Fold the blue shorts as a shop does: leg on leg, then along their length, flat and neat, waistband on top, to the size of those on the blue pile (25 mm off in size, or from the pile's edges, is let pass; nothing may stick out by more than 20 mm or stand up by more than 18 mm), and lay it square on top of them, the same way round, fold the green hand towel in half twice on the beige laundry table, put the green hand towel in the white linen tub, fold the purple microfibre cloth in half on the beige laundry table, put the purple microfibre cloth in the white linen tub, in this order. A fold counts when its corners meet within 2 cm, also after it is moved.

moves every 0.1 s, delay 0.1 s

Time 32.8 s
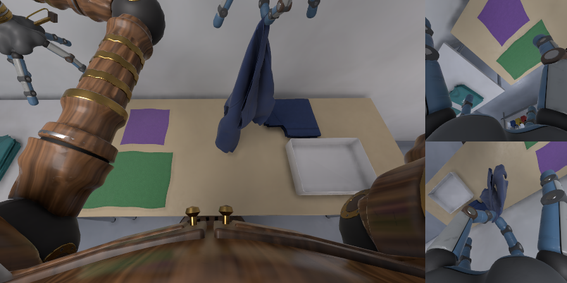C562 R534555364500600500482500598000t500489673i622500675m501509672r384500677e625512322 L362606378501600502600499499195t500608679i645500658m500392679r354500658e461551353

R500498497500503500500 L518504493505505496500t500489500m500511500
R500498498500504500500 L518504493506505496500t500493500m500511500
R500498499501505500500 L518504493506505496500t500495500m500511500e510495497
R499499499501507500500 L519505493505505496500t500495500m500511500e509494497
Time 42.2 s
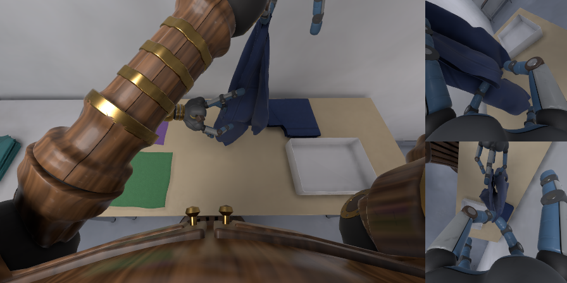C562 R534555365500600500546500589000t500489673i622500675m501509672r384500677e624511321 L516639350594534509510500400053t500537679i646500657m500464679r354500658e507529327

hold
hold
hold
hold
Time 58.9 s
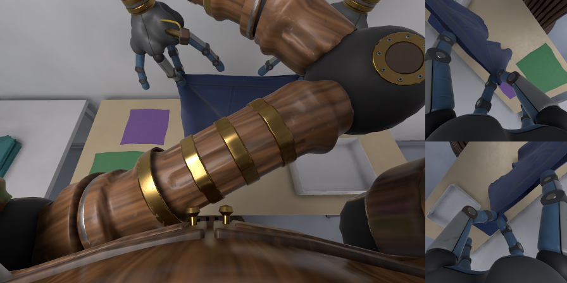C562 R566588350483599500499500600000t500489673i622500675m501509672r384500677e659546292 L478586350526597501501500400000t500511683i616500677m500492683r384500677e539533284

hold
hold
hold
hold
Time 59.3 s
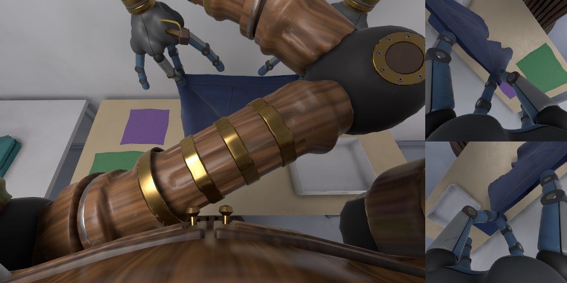C562 R566588350483599500499500600000t500489673i622500675m501509672r384500677e659546292 L478586350526597501501500400000t500511683i616500677m500492683r384500677e539533284

hold
hold
hold
hold
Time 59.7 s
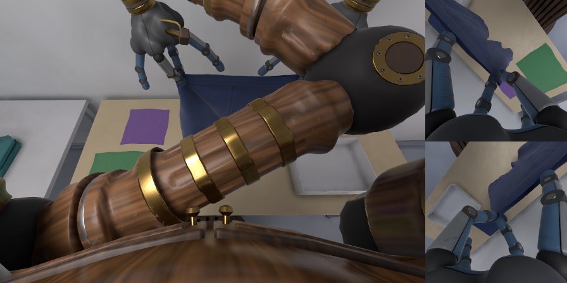C562 R566588350483599500499500600000t500489673i622500675m501509672r384500677e659546292 L478586350526597501501500400000t500511683i616500677m500492683r384500677e539533284

hold
hold
hold
hold
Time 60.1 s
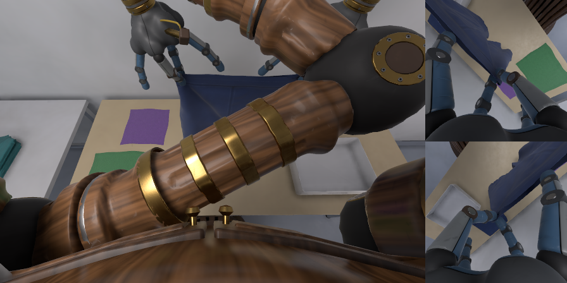C562 R566588350483599500499500600000t500489673i622500675m501509672r384500677e659546292 L478586350526597501501500400000t500511683i616500677m500492683r384500677e539533284

hold
hold
hold
hold
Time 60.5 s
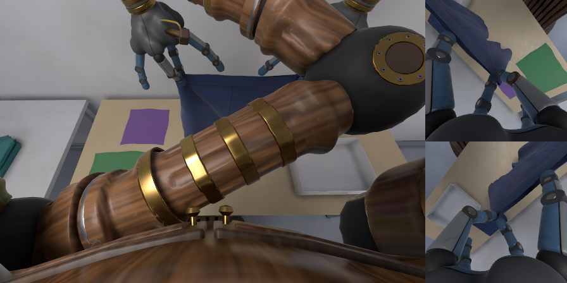C562 R566588350483599500499500600000t500489673i622500675m501509672r384500677e659546292 L478586350526597501501500400000t500511683i616500677m500492683r384500677e539533284

hold
hold
hold
hold
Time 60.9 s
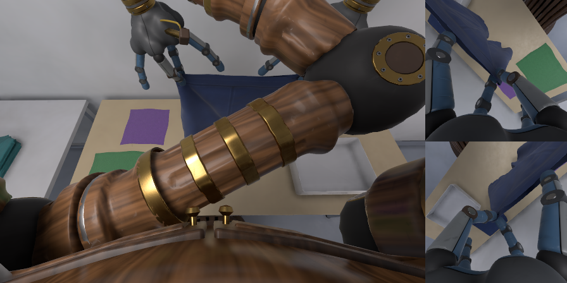C562 R566588350483599500499500600000t500489673i622500675m501509672r384500677e659546292 L478586350526597501501500400000t500511683i616500677m500492683r384500677e539533284

hold
hold
hold
hold
hold
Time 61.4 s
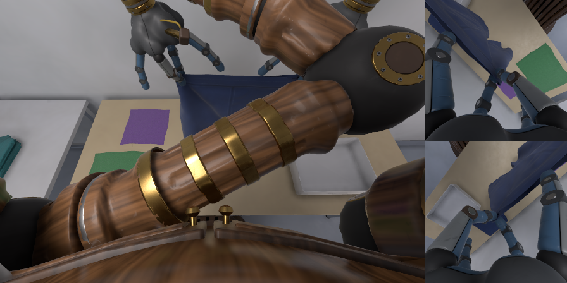C562 R566588350483599500499500600000t500489673i622500675m501509672r384500677e659546292 L478586350526597501501500400000t500511683i616500677m500492683r384500677e539533284

hold
hold
hold
hold
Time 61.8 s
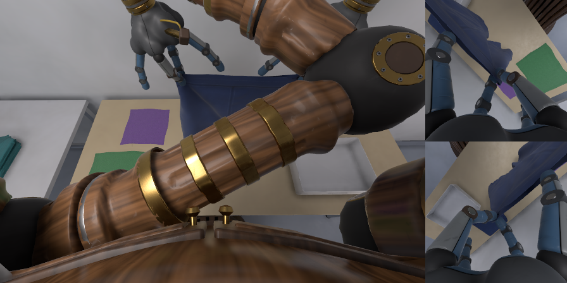C562 R566588350483599500499500600000t500489673i622500675m501509672r384500677e659546292 L478586350526597501501500400000t500511683i616500677m500492683r384500677e539533284

hold
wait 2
Le500505503
Le501516507
Le501518508
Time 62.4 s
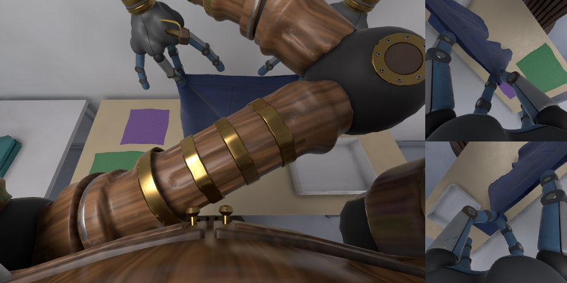C562 R566588350483599500499500600000t500489673i622500675m501509672r384500677e659546292 L478586350526597501501500400000t500511683i616500677m500492683r384500677e539534284

hold
hold
hold
B499500500
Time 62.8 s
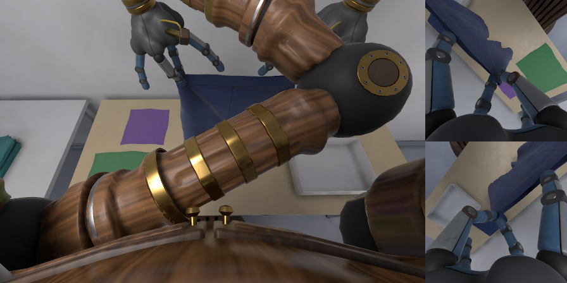C562 R566588350483599500499500600000t500489673i622500675m501509672r384500677e659546292 L478586349526597501501500400000t500511683i616500677m500492683r384500677e539538286

B494500500
B485500500
L499498496500500500500 B475500500
B466500500
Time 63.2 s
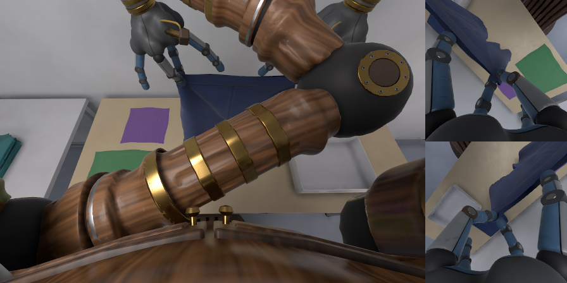C563 R566589350483599499499501600000t500489673i622500675m501509672r384500677e659545291 L478586349526597500501500400000t500511683i616500677m500492683r384500677e539538285

B457500500
B450500500
B444500500
B440500500
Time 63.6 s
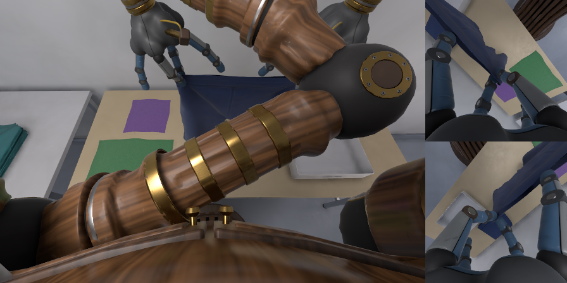C562 R566588350483599500499500600000t500489673i622500675m501509672r384500677e659545294 L478586349526597500501500400000t500511683i616500677m500492683r384500677e539538288

B436500500
B434500500
L498499498 B433500500
B434500500
